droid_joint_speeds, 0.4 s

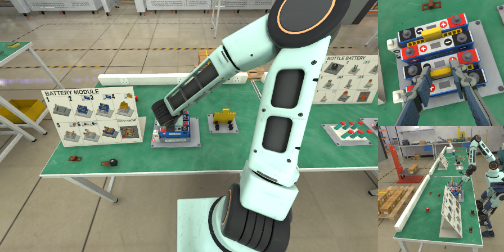R joints 23 38 67 135 81 -51 116, 454 187 932, 53 -2 -85, -1 -100 1, 35. Torso joints 358. Base. Camera -5 132 1488, 62 -3 -78, -4 -100 0

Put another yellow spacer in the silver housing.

[0.00, 0.01, -0.01, 0.00, 0.00, 0.00, 0.00, 0.67, 0.000, 0.000, 0.000, 0.000]
